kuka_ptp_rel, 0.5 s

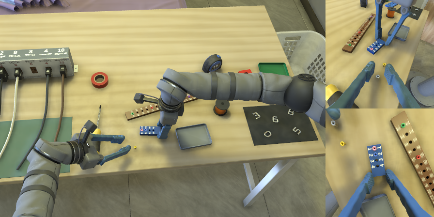R joints 66 6 -78 66 -146 100 148, 588 37 16, 5 7 -100, 86 -50 0, 28. L joints 71 44 -100 65 -47 67 -120, 592 184 41, 0 -82 -57, -100 0 0, 24. Camera 175 340 942, 44 -31 -84, -52 -86 5

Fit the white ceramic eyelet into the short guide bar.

R: GRIP(19.7)
L: PTP_REL {A1 -0.27, A2 -0.20, A3 -0.12, A4 -0.47, A5 0.29, A6 0.06, A7 -0.56}
L: GRIP(16.0)
